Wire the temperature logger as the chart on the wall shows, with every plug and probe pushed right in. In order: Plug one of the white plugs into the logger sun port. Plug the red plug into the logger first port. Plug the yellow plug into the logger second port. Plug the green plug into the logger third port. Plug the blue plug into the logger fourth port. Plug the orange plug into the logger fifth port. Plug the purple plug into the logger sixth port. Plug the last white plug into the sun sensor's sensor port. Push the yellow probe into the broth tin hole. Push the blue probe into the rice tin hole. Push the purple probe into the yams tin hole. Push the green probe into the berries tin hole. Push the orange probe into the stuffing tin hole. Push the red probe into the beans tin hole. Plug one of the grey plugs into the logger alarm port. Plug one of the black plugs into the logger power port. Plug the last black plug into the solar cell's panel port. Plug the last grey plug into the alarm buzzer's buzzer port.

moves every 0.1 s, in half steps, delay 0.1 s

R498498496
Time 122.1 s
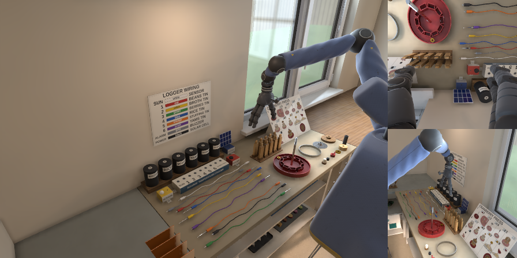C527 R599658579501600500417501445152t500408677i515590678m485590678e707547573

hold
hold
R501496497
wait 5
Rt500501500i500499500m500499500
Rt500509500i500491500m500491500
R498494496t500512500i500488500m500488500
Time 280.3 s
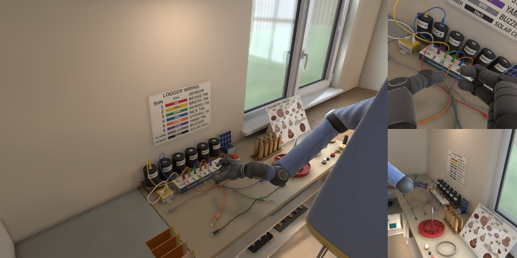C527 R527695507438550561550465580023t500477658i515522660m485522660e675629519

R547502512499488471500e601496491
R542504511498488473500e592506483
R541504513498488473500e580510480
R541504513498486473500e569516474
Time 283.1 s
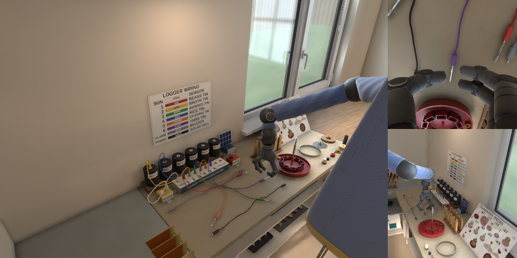C527 R596722532506600505439500579022t500477658i515522660m485522660e691596533

R474532485500502500500e462504505
R479532485
R484530488
R492530490
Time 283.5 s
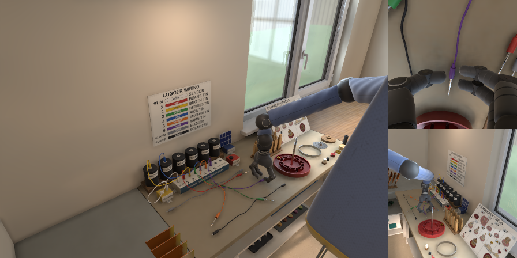C527 R592729530506600504440500580022t500477658i515522660m485522660e685599533

R497526493
R498516496t500503500i500496500m500496500
Rt500504500i500495500
Rt500504500m500495500
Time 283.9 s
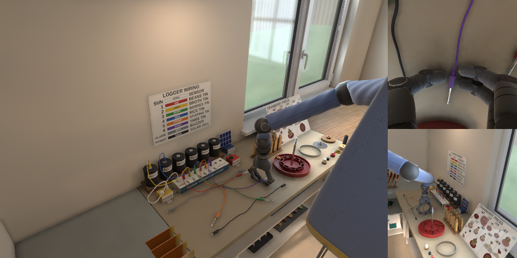C527 R591733529506600504440500580018t500479658i515519659m485519660e684601532

R500500496501500498500t500504500i500496501m500495500
Ri500496501m500496500
Rt500503500i500496501m500495500
R501500498t500503500i500496501m500495500
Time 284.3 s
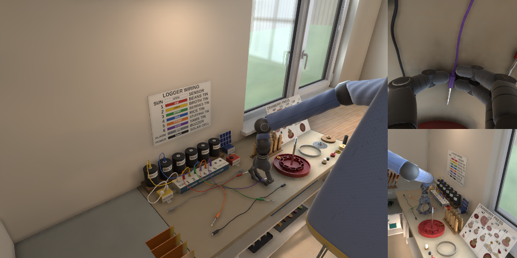C527 R591733529506600505440500580009t500483658i515514659m485514660e683601532

Rt500504500i500496501
Rt500499500i500496501m500501500
Ri500496501m500501500
Ri500495501
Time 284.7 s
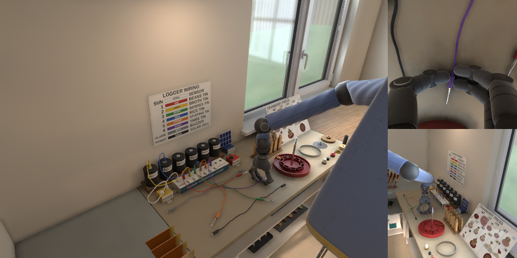C527 R591733530506600505440500580006t500483659i515511660m485513660e683601532

hold
Ri500495500
Ri500495500
R500498496t500502500i500499500m500499500
